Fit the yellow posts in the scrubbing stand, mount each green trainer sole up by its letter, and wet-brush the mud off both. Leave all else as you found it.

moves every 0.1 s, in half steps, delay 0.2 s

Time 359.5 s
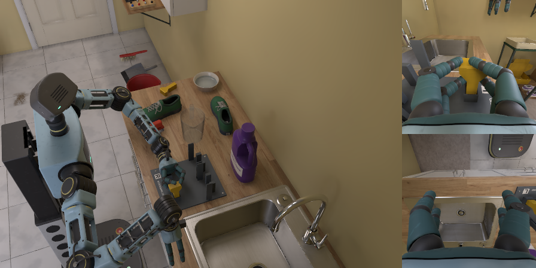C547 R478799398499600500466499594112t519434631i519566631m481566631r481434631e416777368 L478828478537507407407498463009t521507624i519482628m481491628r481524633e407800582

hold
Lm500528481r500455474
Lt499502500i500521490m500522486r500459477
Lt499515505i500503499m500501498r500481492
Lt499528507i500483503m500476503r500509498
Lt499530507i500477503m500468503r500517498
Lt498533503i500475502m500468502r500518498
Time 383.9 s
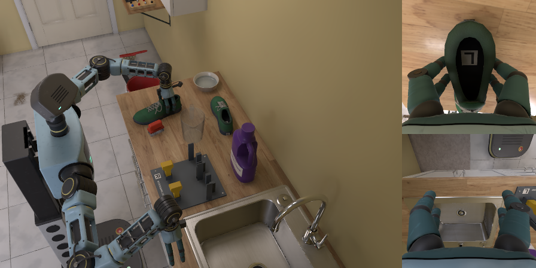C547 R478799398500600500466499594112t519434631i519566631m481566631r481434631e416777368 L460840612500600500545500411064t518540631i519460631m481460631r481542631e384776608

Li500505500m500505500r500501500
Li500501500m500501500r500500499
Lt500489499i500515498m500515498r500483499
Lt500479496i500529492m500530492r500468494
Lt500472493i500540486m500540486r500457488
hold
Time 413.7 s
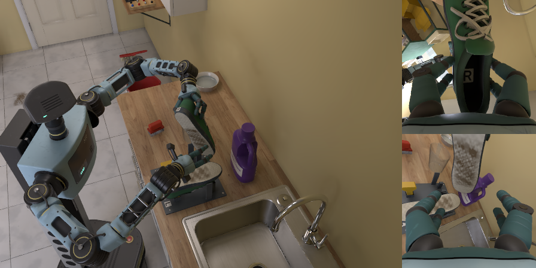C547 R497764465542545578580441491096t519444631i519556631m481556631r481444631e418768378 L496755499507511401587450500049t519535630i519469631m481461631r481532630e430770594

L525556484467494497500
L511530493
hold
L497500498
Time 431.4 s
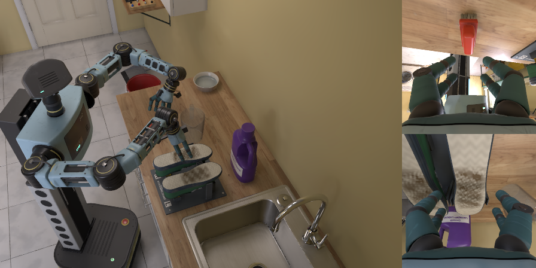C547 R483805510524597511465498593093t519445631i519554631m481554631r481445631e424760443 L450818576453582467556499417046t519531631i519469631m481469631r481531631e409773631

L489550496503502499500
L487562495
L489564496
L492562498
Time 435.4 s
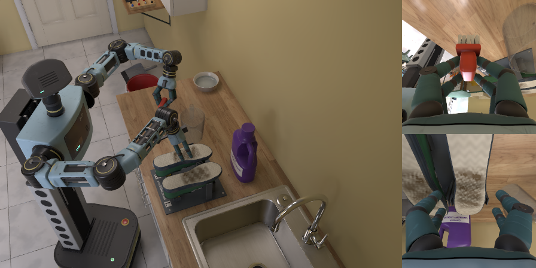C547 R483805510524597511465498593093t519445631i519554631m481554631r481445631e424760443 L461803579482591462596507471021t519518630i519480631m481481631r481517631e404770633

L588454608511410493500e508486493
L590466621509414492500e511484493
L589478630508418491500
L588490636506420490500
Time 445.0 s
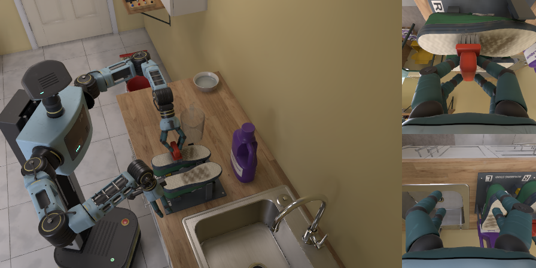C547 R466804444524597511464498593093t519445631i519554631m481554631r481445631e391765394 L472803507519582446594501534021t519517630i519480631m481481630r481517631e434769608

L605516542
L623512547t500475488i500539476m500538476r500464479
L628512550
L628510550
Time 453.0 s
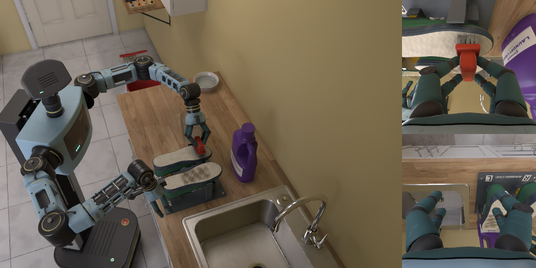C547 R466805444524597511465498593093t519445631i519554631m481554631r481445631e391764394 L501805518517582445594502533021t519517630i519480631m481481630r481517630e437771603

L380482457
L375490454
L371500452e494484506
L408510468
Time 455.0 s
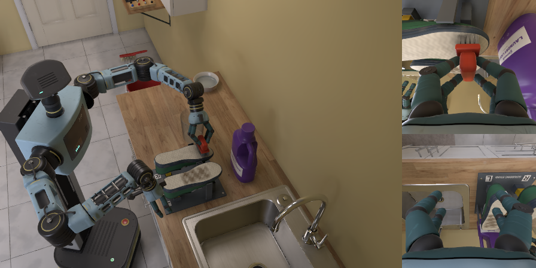C547 R465804444524597511465498593093t519445631i519554631m481554631r481445631e391764394 L505805520517581444594503533021t519517630i519479631m481481630r481517630e439771601

R499484502 L501464498
R499474502 L487440479
R496464502 L467426453
R495454501 L442440421
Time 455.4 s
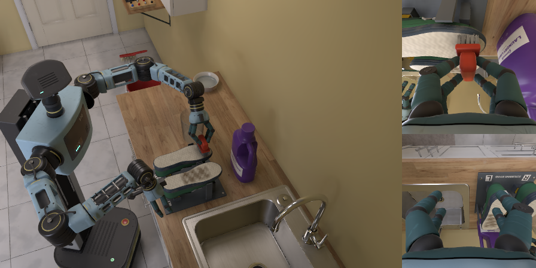C547 R466803444523597511464498593093t519445631i519554631m481554631r481445631e391764394 L506802520518582445594502534021t519517630i519480631m481481630r481517630e439769600

R496448500 L426462396
R497450498 L417482379e516474452
R498456499 L416490373e518478444
R499464502 L413496374e519478435
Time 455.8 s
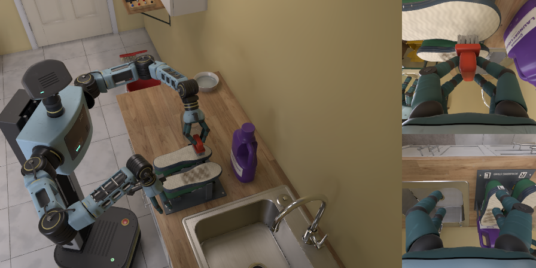C547 R466796444524597511465498593093t519445631i519554631m481554631r481445631e392762395 L497794507519582446594501534021t519517630i519480631m481481630r481517630e441765594

R496472502 L415500378
R496482502 L425520397
L443540422
L464556454
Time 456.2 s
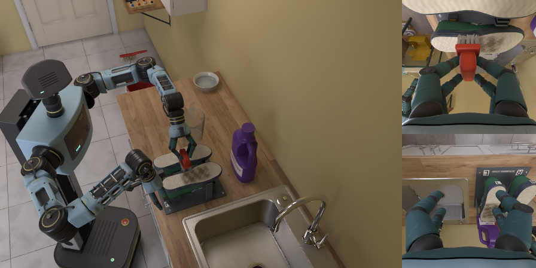C547 R466791444523597511464498593093t519445631i519554631m481554631r481445631e393760396 L485793488519582446594501534021t519517630i519480631m481481630r481517630e443762587

L488558481
L519548506
L555536525
L587520538
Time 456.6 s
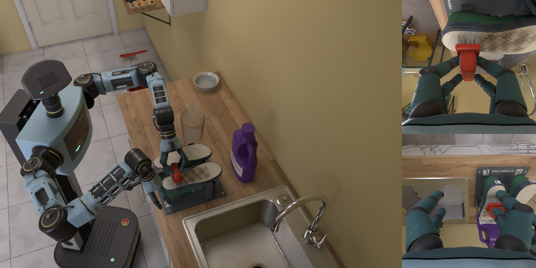C547 R466789444524597511464498593093t519445631i519554631m481554631r481445631e393759396 L478802477518582446594501534021t519517630i519480631m481481630r481517630e445765580

L609516546
L626514549
L633514553
L635514554
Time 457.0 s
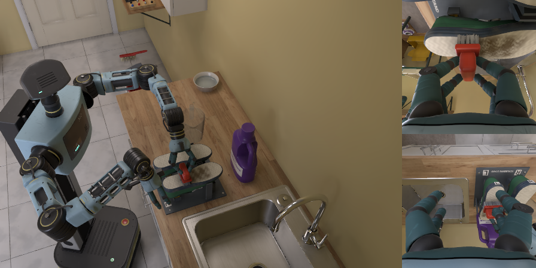C547 R465789444524596511465498593093t519445631i519554631m481554631r481445631e393759396 L489804482518582445594502533021t519517630i519479631m481481630r481516630e445767580

L623512552
L559510527
L485504498
L431496479
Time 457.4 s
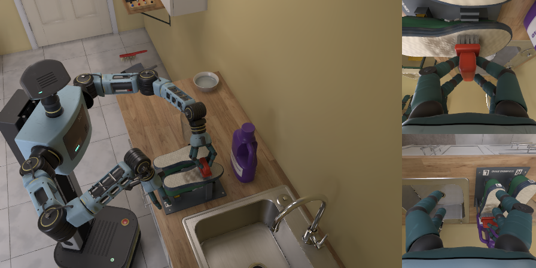C547 R465789444524597511465498593093t519445631i519554631m481554631r481445631e393759396 L511804490517582445594503533021t519517630i519479631m481481630r481516630e446769571

L403486468
L384480461
L373484457
L367494454
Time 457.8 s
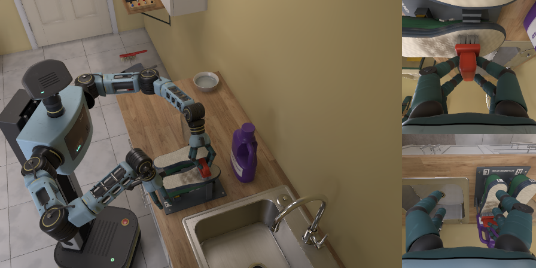C547 R466790444523597511464498593093t519445631i519554631m481554631r481445631e393759396 L502804486518582446594501534021t519517630i519480631m481481630r481516630e445767578

L379506458
L439514481
L509518508
L568516530
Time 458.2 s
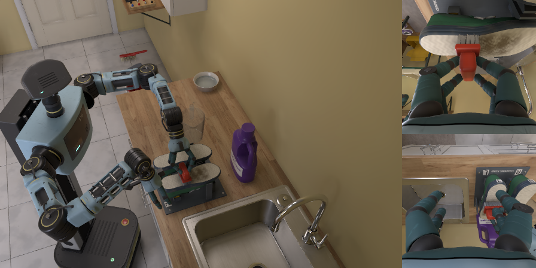C547 R465789444524597511464498593093t519445631i519554631m481554631r481445631e393759396 L482803479519582446594501534021t519517630i519480631m481481630r481516630e445766581

L602514542
L622514549
L631512552
L633510553
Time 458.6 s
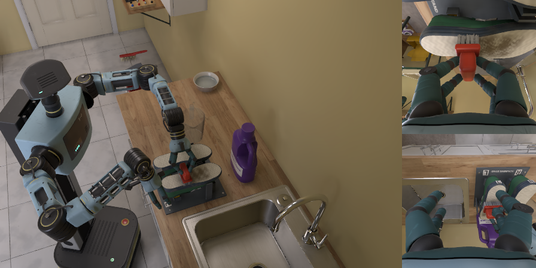C547 R465789444524596511465498593093t519445631i519554631m481554631r481445631e393759396 L491804483518582445594502533021t519517630i519479631m481481630r481516630e445768579

L621510551
L557506526
L483502497
L430492478
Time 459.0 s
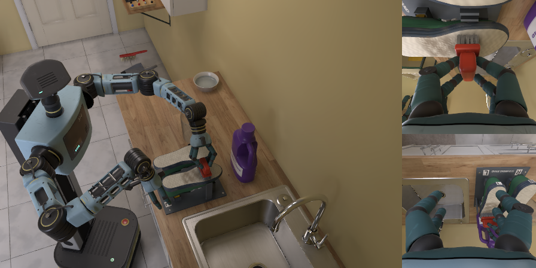C547 R465789444524597511465498593093t519445631i519554631m481554631r481445631e393759396 L511805490517582445594503533021t519517630i519479631m481481630r481516630e446769571

L402484467e496482544
L384480461e494476538
L375484456
L369496455
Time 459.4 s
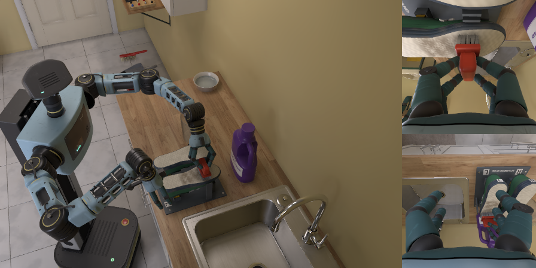C547 R466790444523597511464498593093t519445631i519554631m481554631r481445631e393759396 L502804486519582446594501534021t519517630i519480631m481481630r481516630e445767578

L380506459
L439514481
L508518507
L568516530
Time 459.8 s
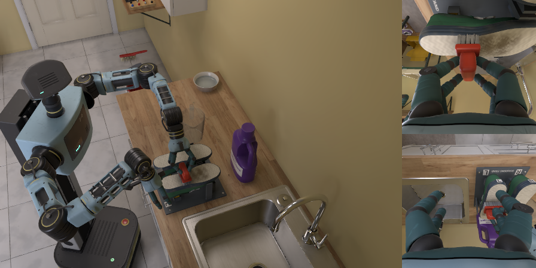C547 R465789444524597511464498593093t519445631i519554631m481554631r481445631e393760396 L484803480519582446594501534021t519517630i519480631m481481630r481516630e445765581

L604516543
L624514548
L631512552
L633510553
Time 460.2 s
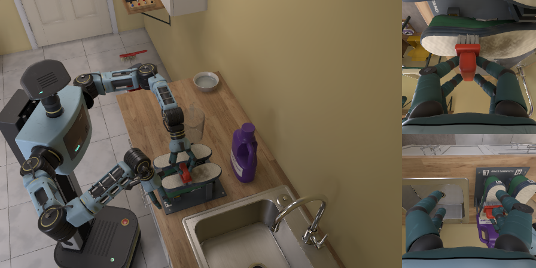C547 R465789444524596511465498593093t519445631i519554631m481554631r481445631e393760396 L491804483518582445594502533021t519517630i519479631m481481630r481516630e445767579

L622510549
L557506526
L483502497
L430492478
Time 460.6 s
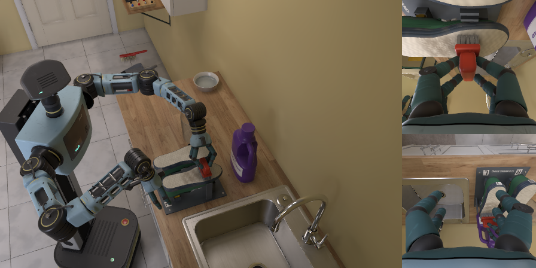C547 R465789444524597511465498593093t519445631i519554631m481554631r481445631e393760396 L511805490517582445594503533021t519517630i519479631m481481630r481516630e446769571

L402484467
L384480461
L374484458
L371496456
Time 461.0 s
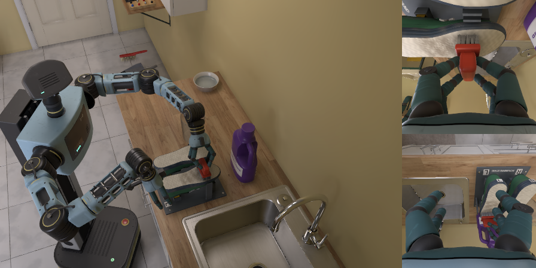C547 R466790444523597511464498593093t519445631i519554631m481554631r481445631e393760396 L502804486519582446594501534021t519517630i519480631m481481630r481516630e445767578

L381506458
L442514481
L509516508
L568516530
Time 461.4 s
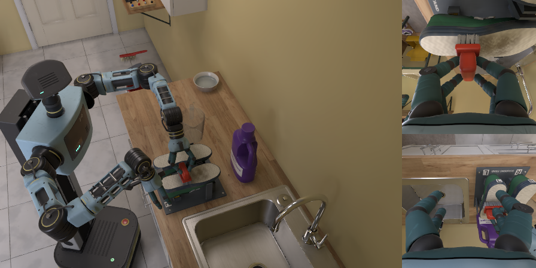C547 R465789444524597511464498593093t519445631i519554631m481554631r481445631e393760396 L482803479519582446594501534021t519517630i519480631m481481630r481516630e445765581

L604516543
L624514548
L631512552
L633512553
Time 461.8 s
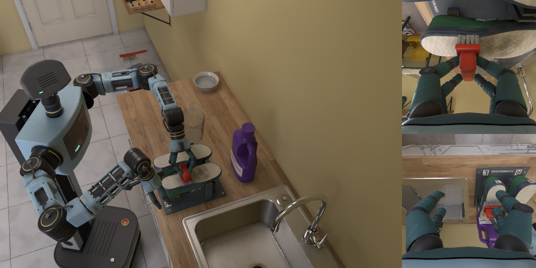C547 R465789444524596511465498593093t519445631i519554631m481554631r481445631e393760396 L491804483518582445594502533021t519517630i519479631m481481630r481516630e445768579

L627510552
L592510541
hold
hold
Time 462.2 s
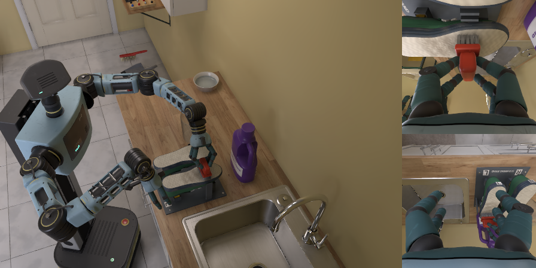C547 R465789444524597511465498593093t519445631i519554631m481554631r481445631e393760396 L512805490517582445594503533021t519517630i519479631m481481630r481516630e446769570

hold
hold
hold
L506508506
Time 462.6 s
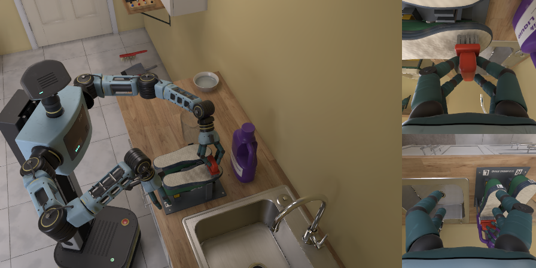C547 R465789444524597511465498593093t519445631i519554631m481554631r481445631e393760396 L515805491517582445594503533021t519517630i519479631m481481630r481516630e446769569

hold
R502500504
hold
hold
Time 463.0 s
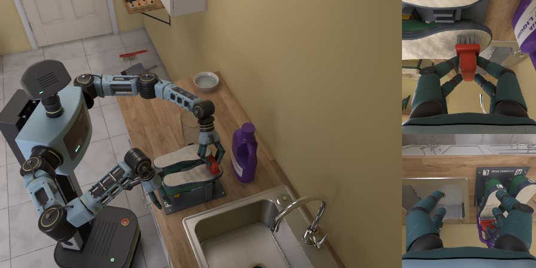C547 R465789444524597511464498593093t519445631i519554631m481554631r481445631e393760396 L516805492517582445594503534021t519517630i519479631m481481630r481516630e446769568

hold
hold
L467494490
L429482475
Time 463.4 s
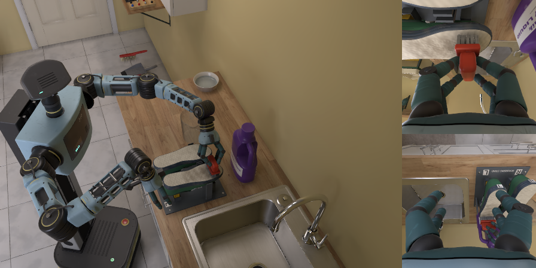C547 R466789444524597511465498593093t519445631i519554631m481554631r481445631e393760396 L516805492517582445594503534021t519517630i519479631m481481630r481516630e446769568

L398478465
L381482462e495476550
L375490461e495480536
L376496459
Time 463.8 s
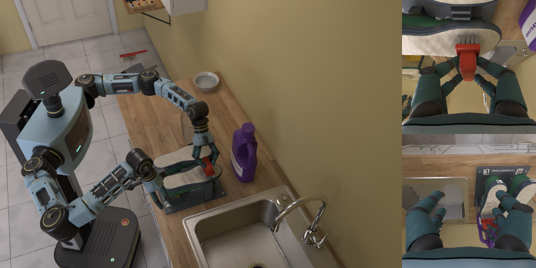C547 R466790444523597511464498593093t519445631i519554631m481554631r481445631e393760396 L505803487519582446594501534021t519517630i519480631m481481630r481516630e445767577

L381502458
L393510462
L447516484
L511518509
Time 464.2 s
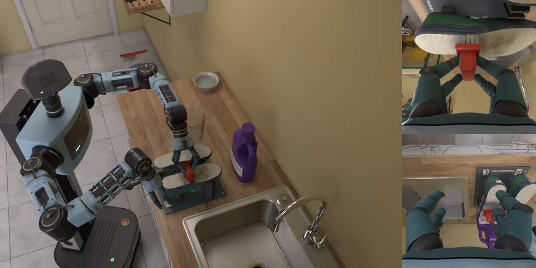C547 R466789444524597511464498593093t519445631i519554631m481554631r481445631e393759396 L485803480519582446594501534021t519517630i519480631m481481630r481516630e445764581

L570516531
L607514543
L626514549
L633514553
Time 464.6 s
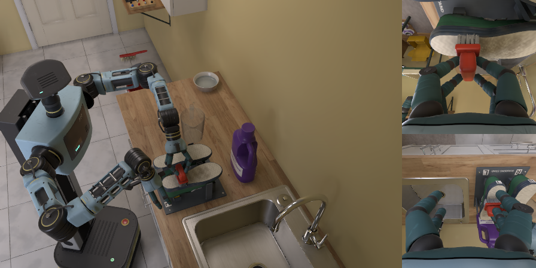C547 R465789444524596511465498593093t519445631i519554631m481554631r481445631e393759396 L486804481518582445594501534021t519517630i519480631m481481630r481516630e445766580

L635512554
L623510552
L559508527
L487506499
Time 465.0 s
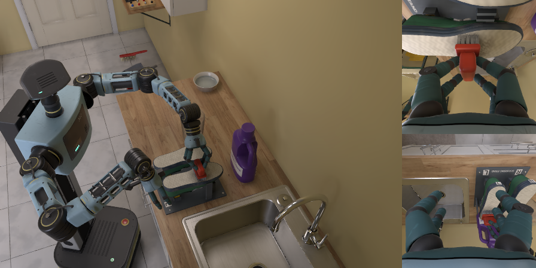C547 R465789444524597511465498593093t519445631i519554631m481554631r481445631e393759396 L507804488517582445594503533021t519517630i519480631m481481630r481516630e446768573

L431494476
L402486467
L385480459
L374484458
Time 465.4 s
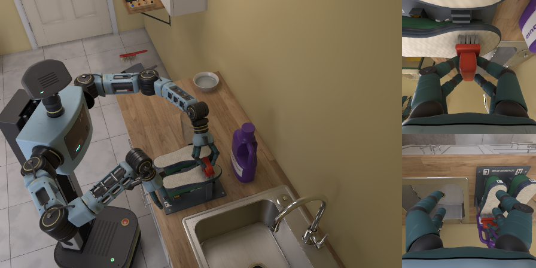C547 R466790444523597511464498593093t519445631i519554631m481554631r481445631e393759396 L508805489518582446594502534021t519517630i519480631m481481630r481516630e446768575

L369496455
L381506458
L440514480
L510518506
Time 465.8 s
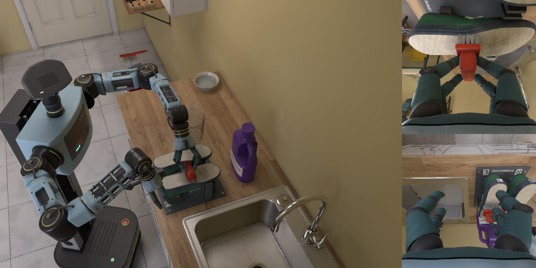C547 R466789444524597511464498593093t519445631i519554631m481554631r481445631e393759396 L486803481519582446594501534021t519517630i519480631m481481630r481516630e445765581

L568516530
L604516543
L624514550
L631512552
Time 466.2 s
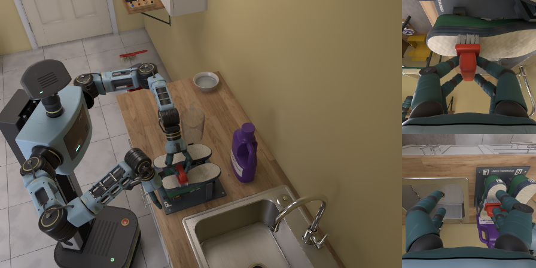C547 R465789444524596511465498593093t519445631i519554631m481554631r481445631e393759396 L487804481518582445594502534021t519517630i519480631m481481630r481516630e445766580

L635510554
L622510549
L557506526
L483502497
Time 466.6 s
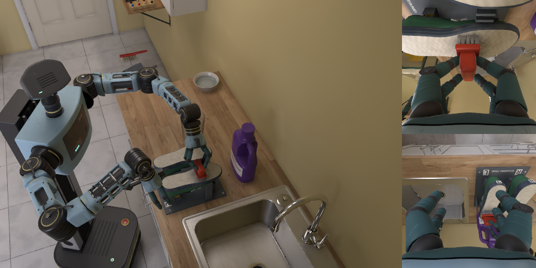C547 R466789444524597511465498593093t519445631i519554631m481554631r481445631e393759396 L507805488517582445594503533021t519517630i519479631m481481630r481516630e446769573

L430492478
L402484467e494478543
L384480461e494476538
L374486458e495474525
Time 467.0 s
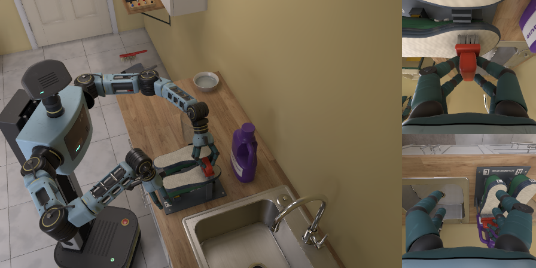C547 R466790444523597511464498593093t519445631i519554631m481554631r481445631e393760396 L506805488518582446594502534021t519517630i519480631m481481630r481516630e446767577

L371496456e497480514
L381506458
L442514481
L510518506
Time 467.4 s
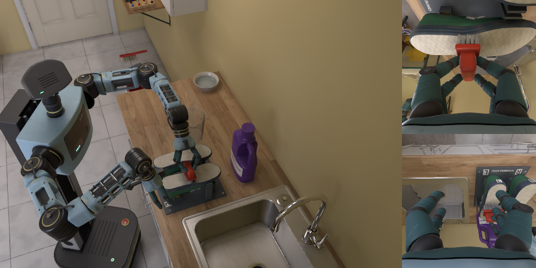C547 R466789444524597511465498593093t519445631i519554631m481554631r481445631e393760396 L486803481519582446594501534021t519517630i519480631m481481630r481516630e445763581

L568516530
L604516543
L624514548
L631512552
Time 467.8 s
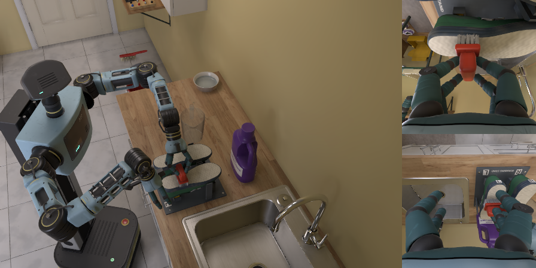C547 R465789444524596511465498593093t519445631i519554631m481554631r481445631e393760396 L487804481518582445594501534021t519517630i519479631m481481630r481516630e445765580

L635512554
L629504553
L593464539
L552426523
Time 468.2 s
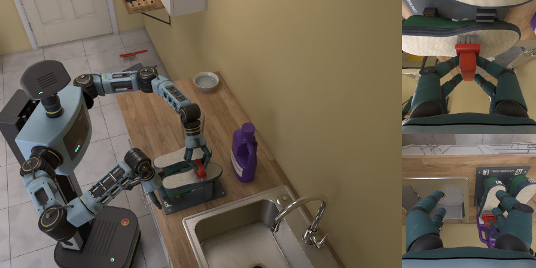C547 R465789444524597511465498593093t519445631i519554631m481554631r481445631e393760396 L504805487517582445594502533021t519517630i519479631m481481630r481516630e446768575

L516420509
L497446505
hold
hold
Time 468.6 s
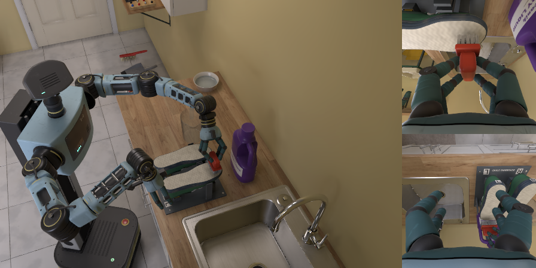C547 R466790444524597511464498593093t519445631i519554631m481554631r481445631e393760396 L517796492518582445594502534021t519517630i519479631m481481630r481516630e445763567

hold
hold
hold
hold
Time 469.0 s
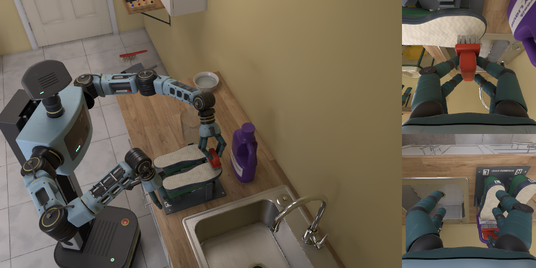C547 R466790444524597511465498593093t519445631i519554631m481554631r481445631e393760396 L517794492518582446594501534021t519517630i519479631m481481630r481516630e445763567

L494498506
hold
hold
hold
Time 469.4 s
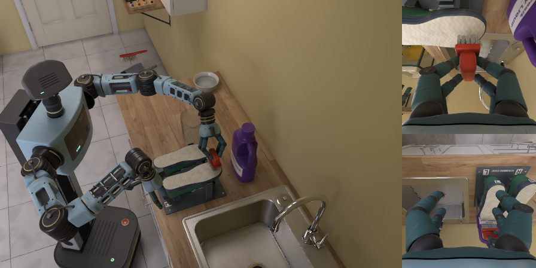C547 R466789444524597511464498593093t519445631i519554631m481554631r481445631e393760396 L517794492518582445594501534021t519517630i519479631m481481630r481516630e445763567

hold
hold
L484496521500506500500
L468494539500514500500
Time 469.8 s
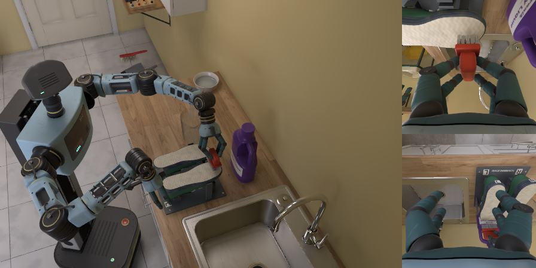C547 R466790444524597511464498593093t519445631i519554631m481554631r481445631e393760396 L517794492518582445594501534021t519517630i519479631m481481630r481516630e445763567

L446490570500524500500
L427488596500532500500
L413486616500540500500
L405488625500546500500
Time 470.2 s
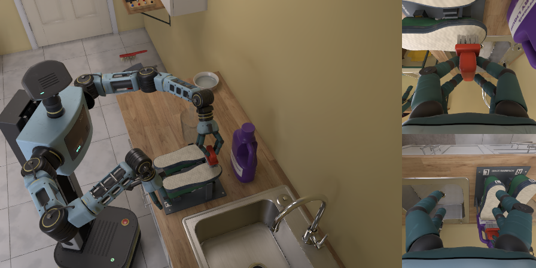C547 R466790444524597511464498593093t519445631i519554631m481554631r481445631e393760396 L511793499514582444597501526021t519517630i519479631m481481630r481516630e445764580

L401492628501548503500
L400496627501550503500
L400500627501552503500
L400506627501554503500
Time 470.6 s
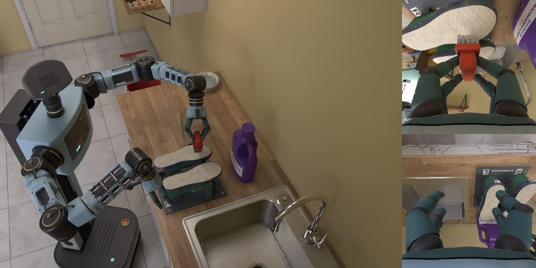C547 R466789444524597511464498593093t519445631i519554631m481554631r481445631e393760396 L498792517503582443600500505021t519517630i519479631m481481630r481516630e440766597

L401516625501554503500
L402526623501556503500
L404538620501560503500
L407550618499562502500e441514559
